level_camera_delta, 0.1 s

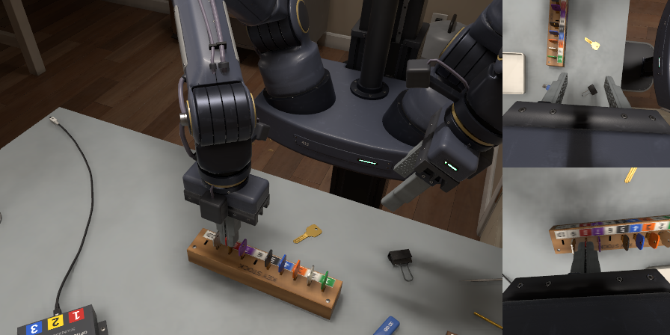R -41 538 446, 0 100 0, 89 0 -45, 1. L 189 422 436, -40 89 20, 44 0 90, 60. Camera 609, -1 67 74, 100 1 0

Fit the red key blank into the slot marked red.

R500505500500500500499 L500500500
